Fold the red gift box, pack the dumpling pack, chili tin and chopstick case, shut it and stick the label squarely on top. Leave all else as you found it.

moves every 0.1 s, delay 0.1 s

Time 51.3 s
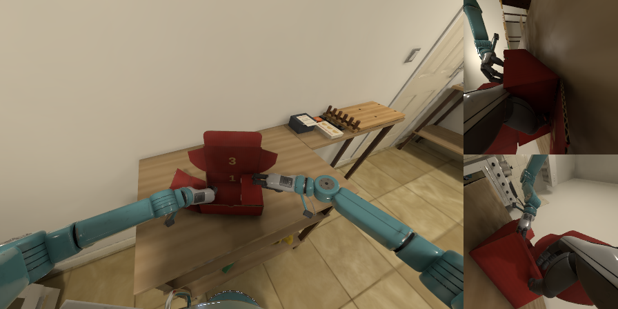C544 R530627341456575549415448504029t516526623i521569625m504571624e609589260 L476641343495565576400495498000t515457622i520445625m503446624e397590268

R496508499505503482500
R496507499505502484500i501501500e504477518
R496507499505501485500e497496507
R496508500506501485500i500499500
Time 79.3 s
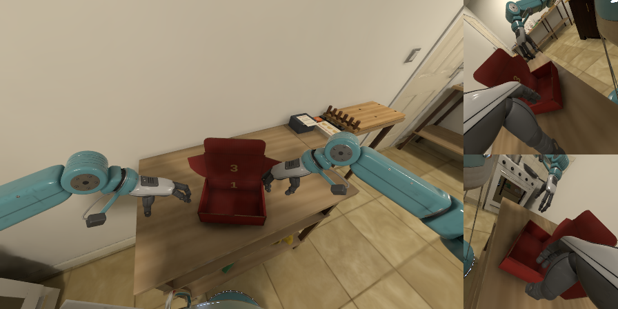C544 R541608322500600500404500527044t515517625i521576625m504577626e615574270 L455609308500600500410500457096t515512623i522394624m504393626e375565257

B504486505
B504480507
B505475508
B507471509
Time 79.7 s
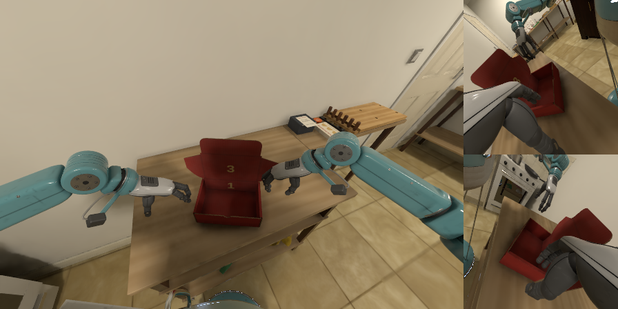C544 R541608322500600500404500528044t515517625i521576625m504577626e615574270 L455609308500600500410500457096t515512623i522394624m504393626e375565257

B508467511
B509463513
B511458515
B512454516
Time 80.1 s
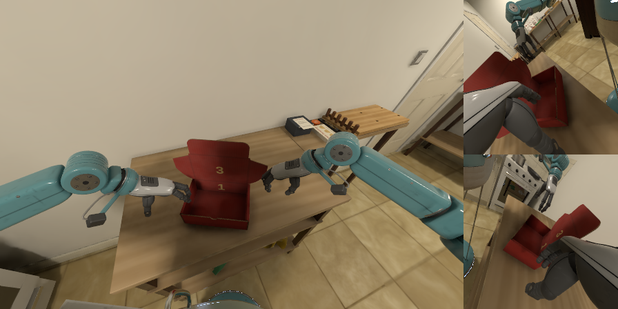C544 R541608322500600500404500528044t515517625i521576625m504577626e615574270 L455609308500600500410500457096t515512623i522394624m504393626e375565257

B512451517
B513448518
B514444519
B514441520
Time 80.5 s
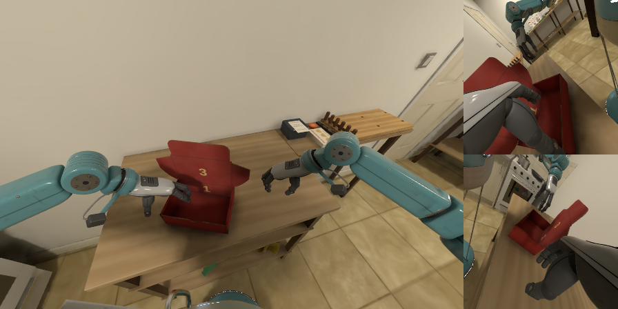C544 R541608322500600500404500527044t515517625i521576625m504577626e615574270 L455609308500600500410500457096t515512623i522394624m504393626e375565257

B515439521
B516437522
B517435523
B517433523
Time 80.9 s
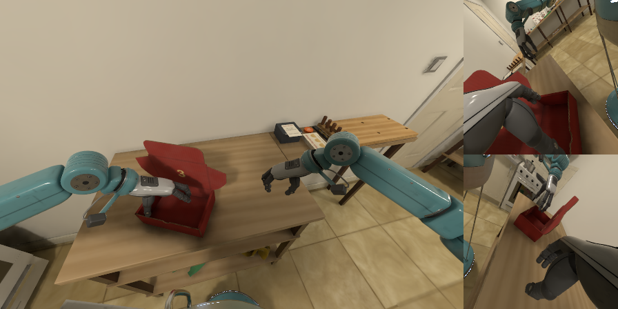C544 R540608322500600500404500527044t515517625i521576625m504577626e615574270 L455609308500600500410500457096t515512623i522394624m504393626e375565257

B517431523
B517430524
B518430524
B518430524
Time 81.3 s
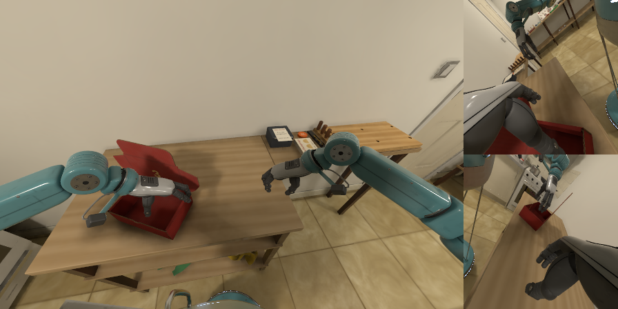C544 R540608322500600500404500527044t515517625i521576625m504577626e614574270 L455609308500600500410500457096t515512623i522394624m504393626e375565257

B518430524
B518430525
B518431524
B517432523
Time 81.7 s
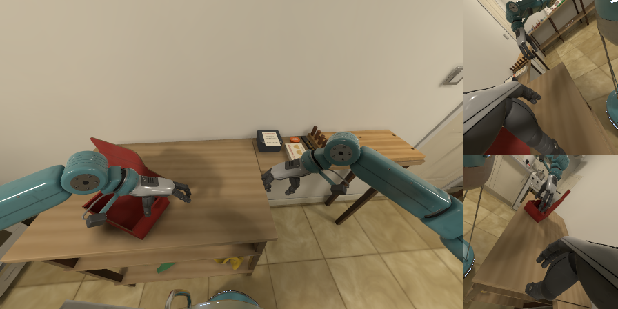C544 R540608322500600500404500527044t515517625i521576625m504577626e614574270 L455609308500600500410500457096t515512623i522394624m504393626e375565257

B517433523
B516435523
B516437522
B515440521
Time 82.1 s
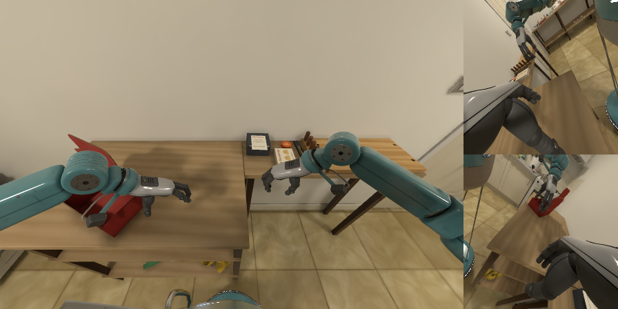C544 R540608322500600500404500527044t515517625i521576625m504577626e614574270 L454609308500600500410500457096t515512623i522394624m504393626e374565257

B514442520
B514445519
B513449517
B512452516
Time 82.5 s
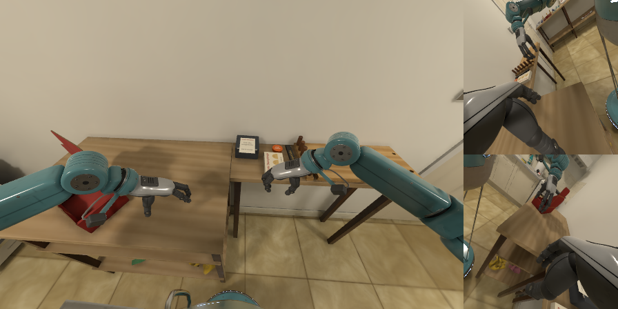C544 R540608322500600500404500527044t515517625i521576625m504577626e614574270 L454609308500600500410500457096t515512623i522394624m504393626e375565257

B511456515
B510460514
B509464513
B507468511
